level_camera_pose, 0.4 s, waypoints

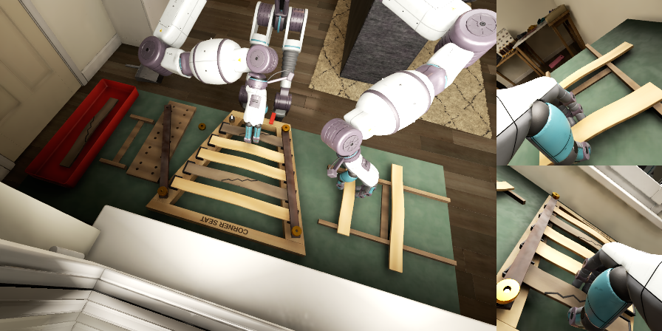R 50 724 536, 0 100 0, -28 0 -96, 34, tips 22 30 153, 34 85 155, 9 85 154. L 376 754 330, 0 100 0, -95 0 30, 36, tips 22 -30 153, 34 -87 154, 9 -86 155. Base. Camera 789, 3 88 48, 100 -3 0
R512681384500600500472500404034t500500500i500500500m500500500 L594688332500600500405500530036t500500500i500500500m500500500 B500500500

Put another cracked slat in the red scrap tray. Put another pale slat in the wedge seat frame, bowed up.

R513680384496600501472500404017t502527493i498486497m499487496 L594687333500600500405500530017t502473493i498512497m499513496
